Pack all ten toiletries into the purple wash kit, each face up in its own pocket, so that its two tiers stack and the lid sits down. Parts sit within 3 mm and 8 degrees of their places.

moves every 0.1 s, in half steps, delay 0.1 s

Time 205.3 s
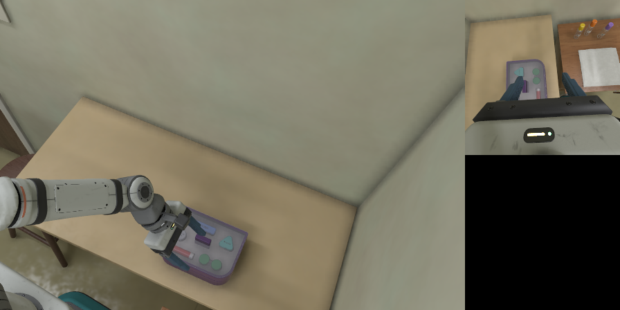C558 R500735324556579477463499407080e407633296

hold
hold
hold
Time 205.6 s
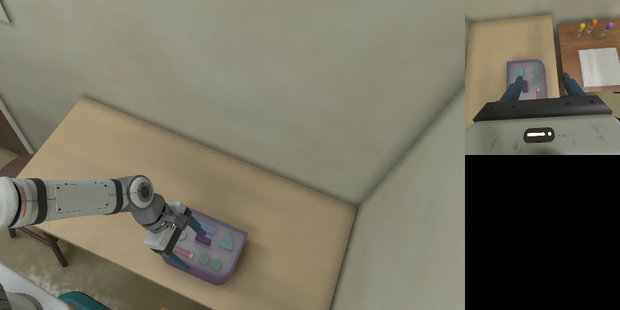C558 R500735324556579477463499407080e407633296

done
